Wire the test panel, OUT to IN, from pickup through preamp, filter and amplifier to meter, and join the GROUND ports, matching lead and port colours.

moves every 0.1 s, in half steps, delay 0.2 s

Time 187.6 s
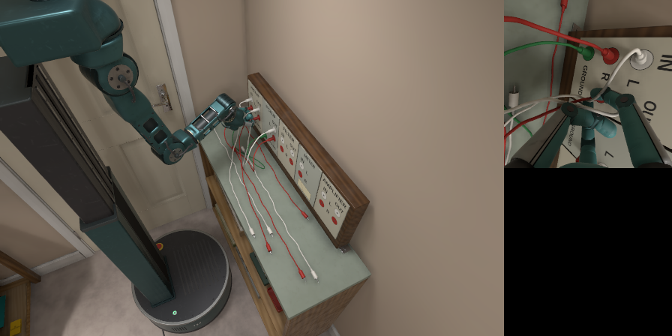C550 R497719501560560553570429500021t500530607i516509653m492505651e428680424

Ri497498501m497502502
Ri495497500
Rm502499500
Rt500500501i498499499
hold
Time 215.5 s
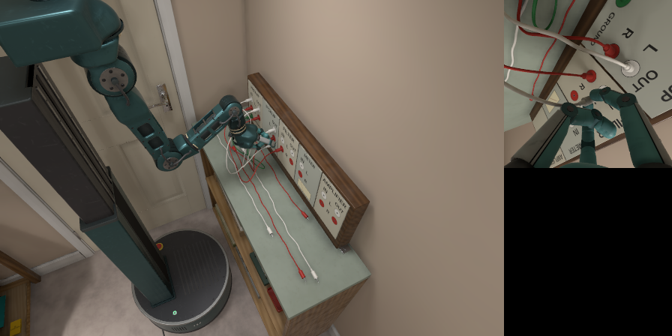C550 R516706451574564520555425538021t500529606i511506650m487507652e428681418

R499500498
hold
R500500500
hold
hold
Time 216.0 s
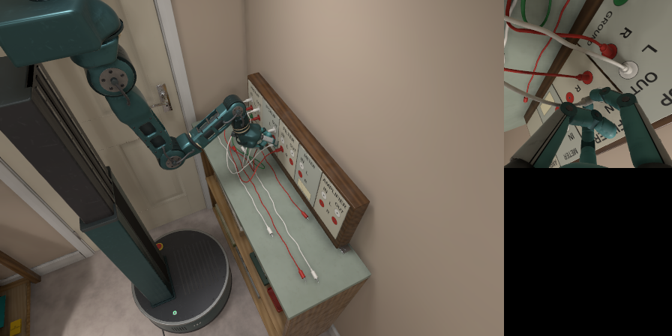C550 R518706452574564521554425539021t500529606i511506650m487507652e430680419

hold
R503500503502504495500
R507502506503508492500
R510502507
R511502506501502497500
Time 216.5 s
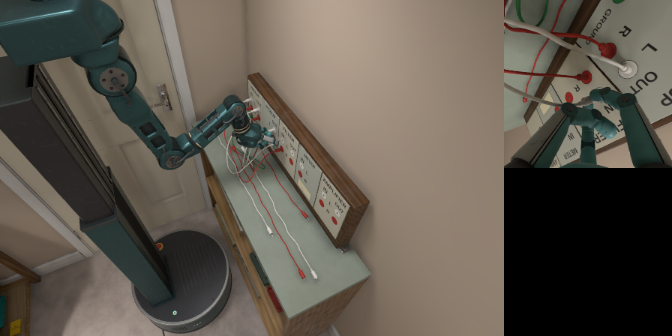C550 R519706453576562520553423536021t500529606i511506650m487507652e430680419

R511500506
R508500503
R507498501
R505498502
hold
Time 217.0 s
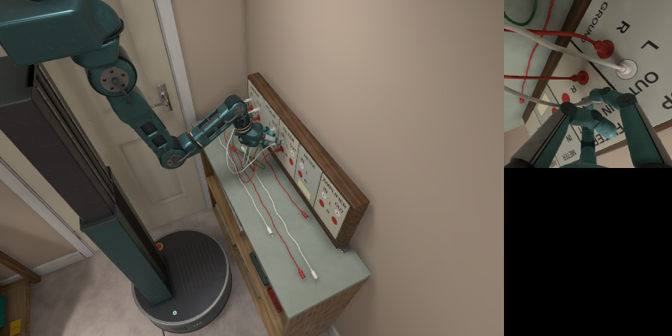C550 R521707454577561519552422535021t500529606i510506650m487507652e431680419

hold
hold
R506500504
R511500506
R514500507
R513500505
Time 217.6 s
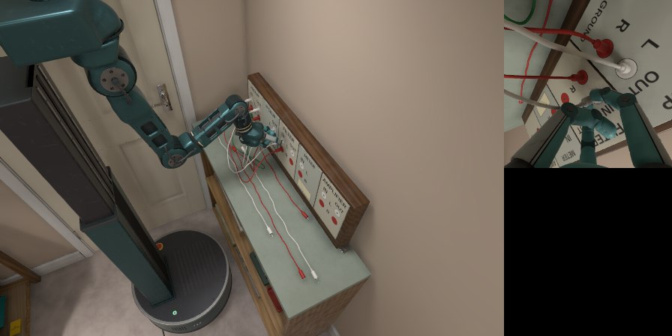C550 R522707455577561519552422535021t500529606i510506650m487507652e432679420

R511500504
hold
R505500502
R503500501
hold
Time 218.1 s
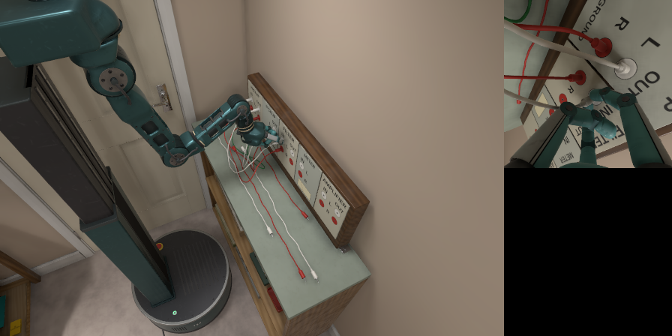C550 R523707455577561519552423535020t500529606i510506650m487507652e433679421

R501500502
hold
hold
Rt500500499i509505498m494503500
Rm491505500
Rt500500501i509505499m489506500
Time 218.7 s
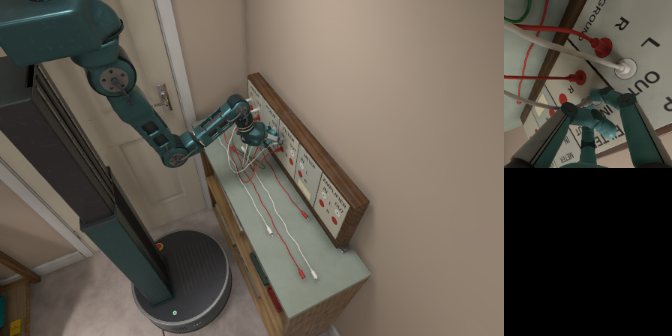C550 R523707455577561519552422535021t500529606i510506650m487507652e433679420

R500500500i508505501m495503500
Ri502501503m501499501
Ri498499503m504497501
Ri496498503
hold
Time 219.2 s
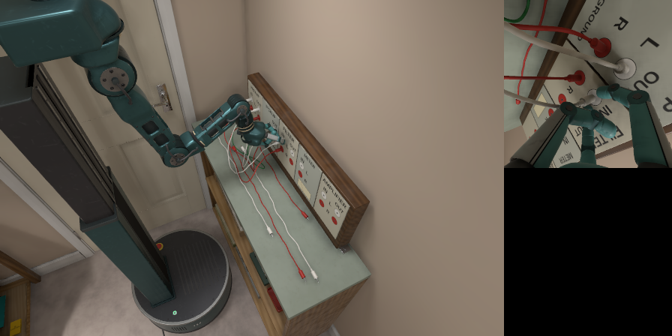C550 R523706455577561519552422535036t500529607i521512649m479512652e433679421

hold
hold
R488502492499498503500
R476502487497496503500
R471502485498494505500
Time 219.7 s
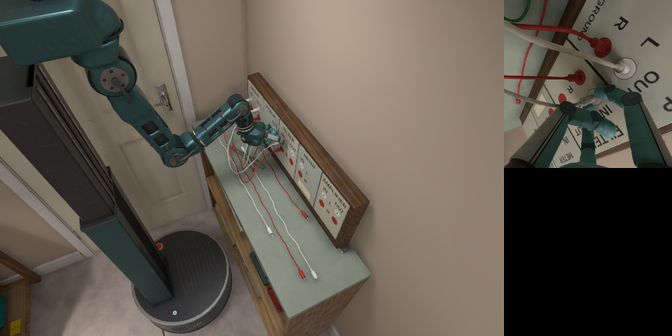C550 R523706455577561519552422536030t500529607i518510652m482510653e433679421

R472502486
R483500492499498503500
hold
hold
hold
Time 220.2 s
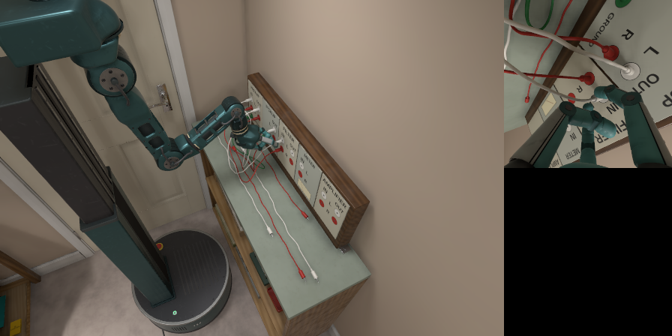C550 R517707452574563521553425538030t500529607i517510652m482510653e429680418

R500500500
hold
Ri488493498m513493498
hold
Ri489493498m511493498
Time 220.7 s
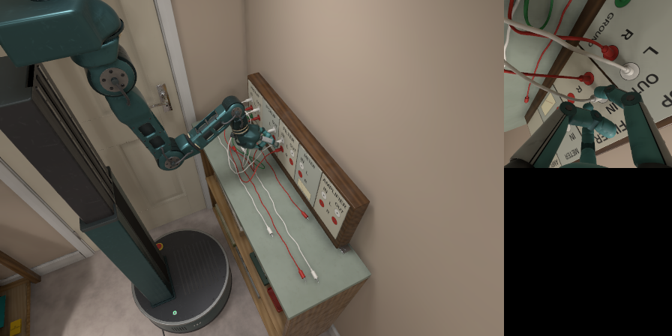C550 R517707452574564521553425538029t500529607i517510652m483510653e429680418

Ri493496498m508496497
Ri489494495m511493494
Ri485491492m515491491
Ri482490489m519489487
Rt500500498i481489487m519489486
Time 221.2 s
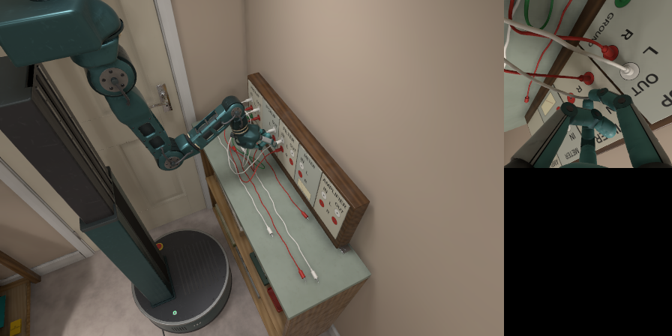C550 R517707452574563521553425538015t500529607i508505652m492505653e429680418

Ri481489486
Rt500500499
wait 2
R505500502
R511498504
R517496508
R522496510t500500501i493496496m508496496
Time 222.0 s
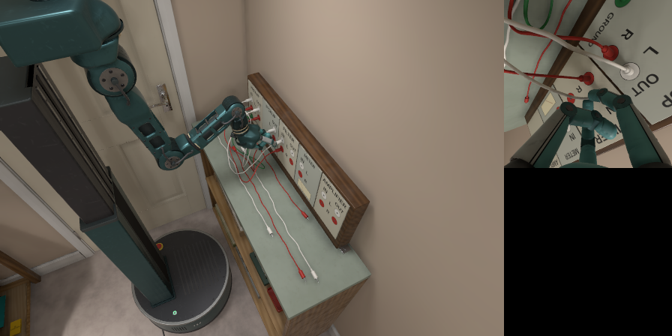C550 R517707452574564521554425539015t500529605i508504652m492505652e429680418

R527496512t500500499i490494494m511494494
R531496515t500500499i487492492m515492491
R531496515i484491490m518490489
Rt500500501i482490489
R519500507m518490488
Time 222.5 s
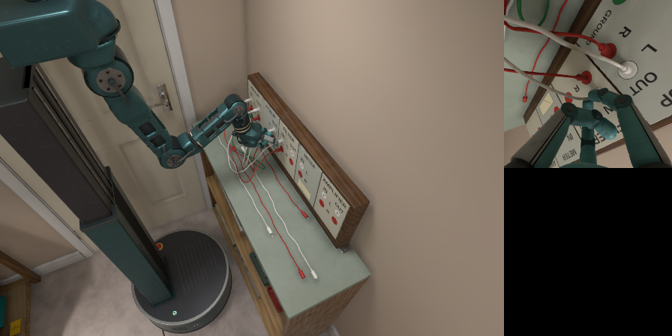C550 R519706453574565520554426539015t500529604i508505651m492505652e432680420

R511502504
R507502501
R503502501
R502502499
Rt500500501i495497498m506497498
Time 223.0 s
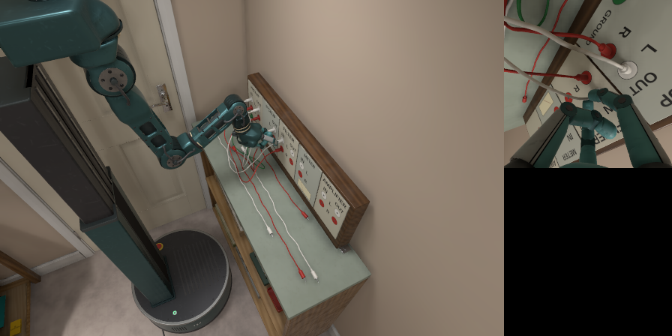C550 R519706453574564521554425539015t500529606i508505652m492505652e431680419

Rt500500499i491495495m509495495
Ri488493493m513492493
Ri484491490m517490489
Ri496498495m504498495
Rt500500501i503502497m497502497
Ri508505499m491505499
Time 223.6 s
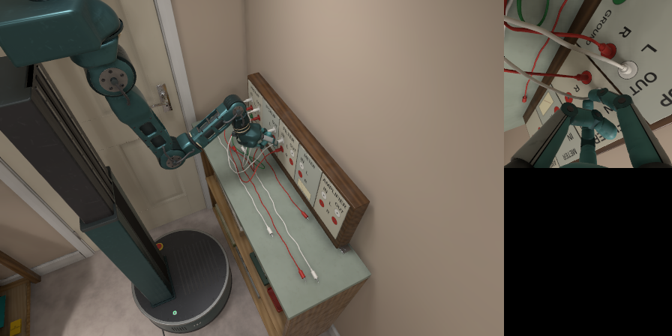C550 R518706453574563521553425538015t500529605i508505652m492505652e431680419

Rt500500502i510506500m489506500
Rt500500501i512507503m490506503
Ri509505505m499501502
Ri499499503m504498502
Rt500500499i494496501
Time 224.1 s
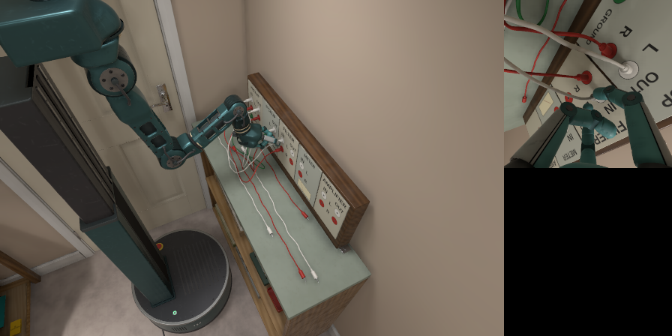C550 R519706453574564521553425538031t500529607i518510650m482511651e431680419

Rt500500498i493496499m504498500
Rt500500499
hold
Rt500500501
Rt500500501
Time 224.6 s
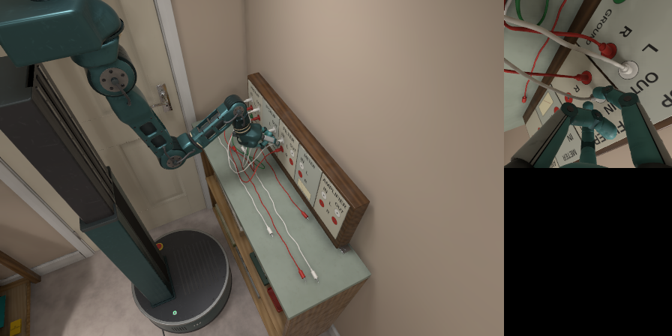C550 R519706453574564521553425538025t500530605i515508653m486508653e431680419

R497496499t500500501
R486480498
R477468484502500499500
R477466453505498496500
R488482420505498498500
R510512395506500504500
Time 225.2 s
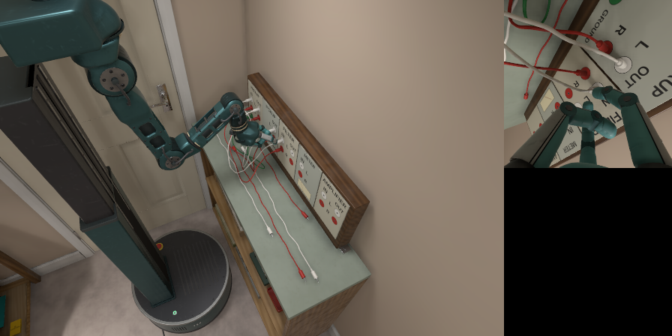C550 R516702451575563522553424538025t500530606i514508653m486508653e430680418

R530542381506502508500
R542564384508502507500
R547576391509500505500
R552580396508500503500
R559578401506502504500
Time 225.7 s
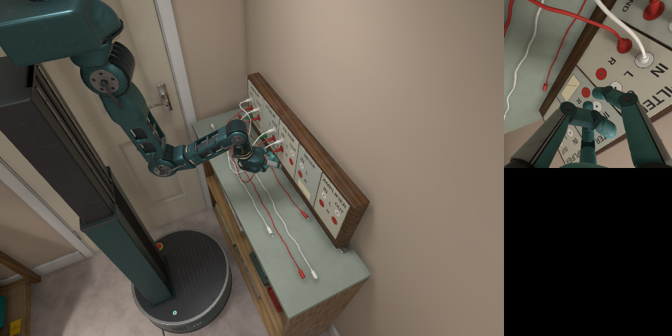C550 R521710424572564526556424533025t500529606i514508653m486508653e426681412

R576574415506502504500
R590570431506502504500
R591568448506500504500
R574564464
R545554482501502502500
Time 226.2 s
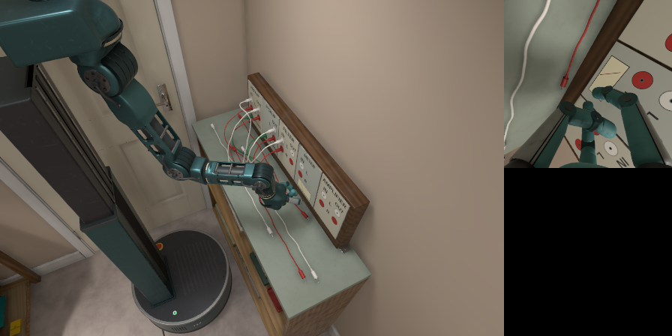C550 R541731401570564531558423527025t500530606i514508653m486508653e447675403

R518540496
R503520501
hold
hold
hold
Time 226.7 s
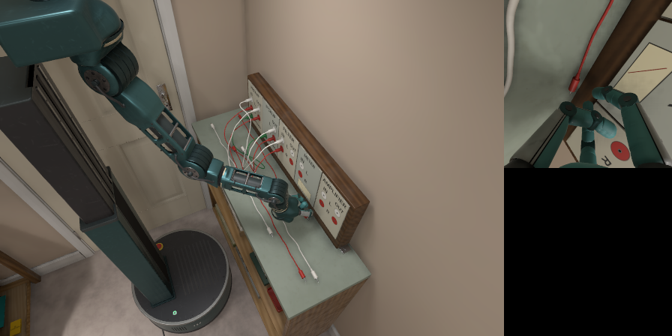C550 R547740398570564531559423526025t500530606i514508653m486508653e456671400

hold
hold
R504512505
R509526505
R511532504
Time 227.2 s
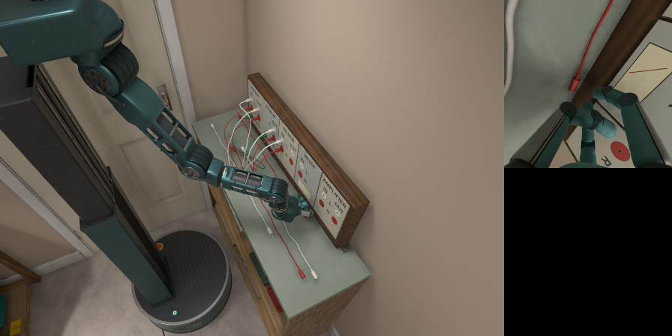C550 R547740398570565531559424526025t500530606i514508653m486508653e456671400

R508530503
R503526503
R498520501
R492514497
R486510493
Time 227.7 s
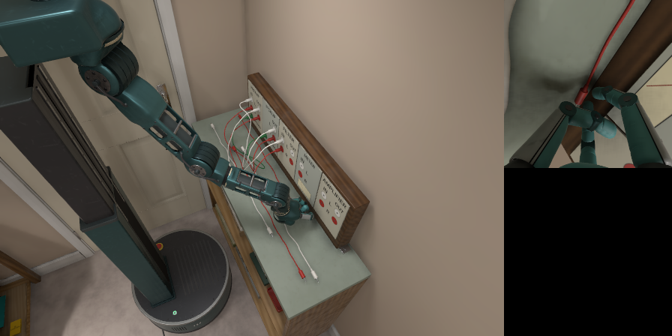C550 R549747399570564531559424526025t500530606i514508653m486508653e461667400

R481506491
R475504489
R473502488
R475498487
R478492490
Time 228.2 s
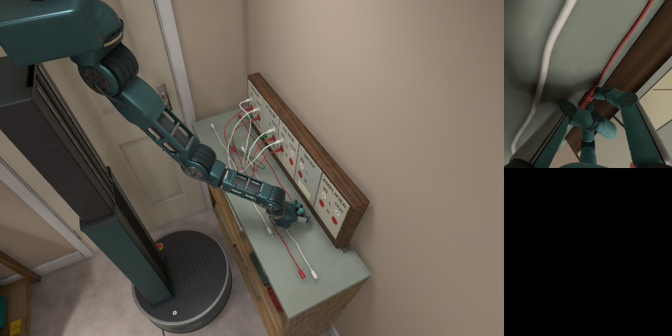C550 R544749397570565531559424526025t500530606i514508653m486508653e457670399

R484484494
R492474497
R500468500
R503476501
R501490502
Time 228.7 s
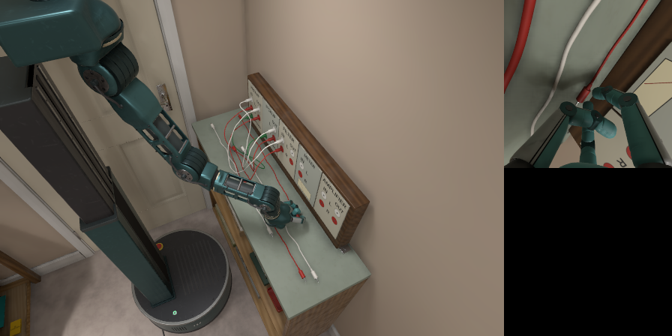C550 R541744395570565531559424526025t500530606i514508653m486508653e451673400

R500498500
hold
hold
hold
R500500500500508500500
R499500503500518500500
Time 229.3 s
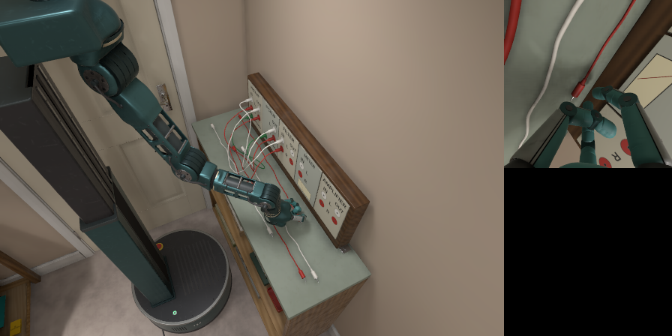C550 R541743395570565531559424526025t500529606i514508653m486508653e450674400

R496500506500532500500
R496500506500542500500
R494500507500550500500
R497498508500556500500
R497500508500560500500
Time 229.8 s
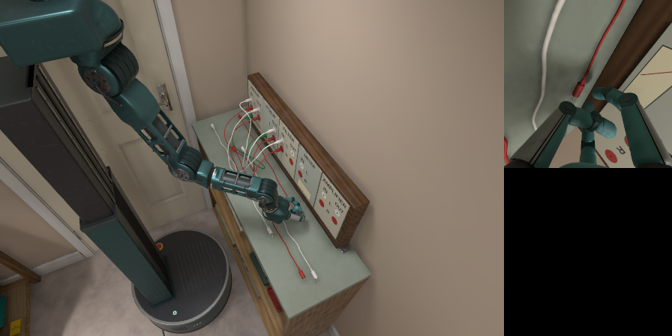C550 R540743396575565513564424511025t500530606i514508653m486508653e445676405

R499500507500560500500
R501500506499558498500
R501498506499558498500
R500500504500554500500
R500500504502546499500
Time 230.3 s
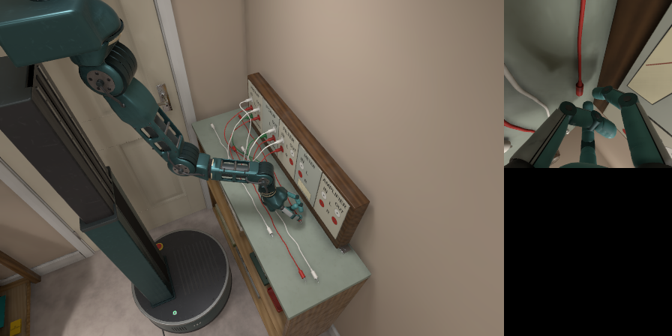C550 R540743396572564474560423479025t500530606i514508653m486508653e446676410

R502500504502536499500
R501500502500524500500
R500498500500512500500
hold
hold
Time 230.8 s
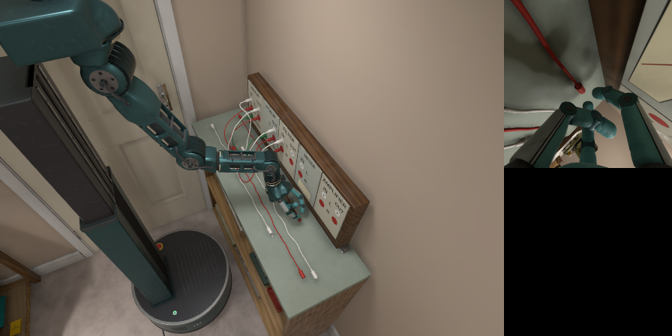C550 R540743397560564453550423461025t500530606i514508653m486508653e450674413

hold
hold
R503516503500504500500
R502532505497510499500
R502538505
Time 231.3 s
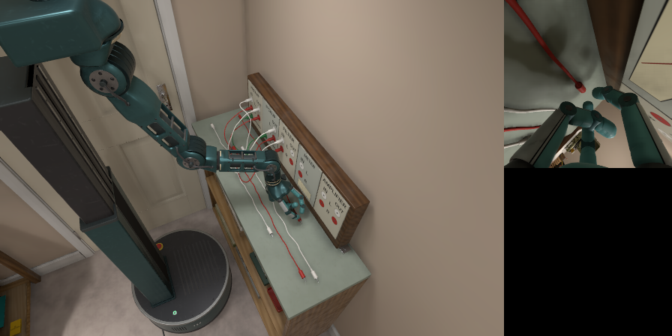C550 R539743397560564452550423460025t500529606i514508653m486508653e451674413

R501534502499504498500
R500524500
R498518501
R496518500i498499499m502499499
Rm504498499
